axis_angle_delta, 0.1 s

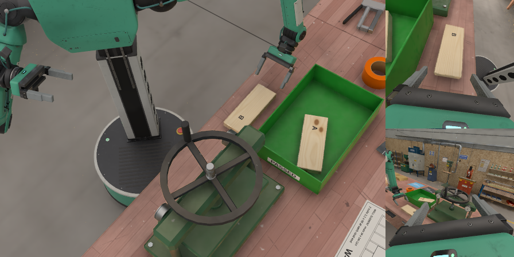R 458 -55 512, 34 94 -7, 88 -29 36, 110. L 160 631 36, 51 -51 -70, -70 -71 1, 110. Camera 1297 342 1530, -53 -2 -84, 9 99 -8

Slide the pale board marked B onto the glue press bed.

right position: 0.0 0.0 0.0
left position: 0.3 -0.3 -0.3
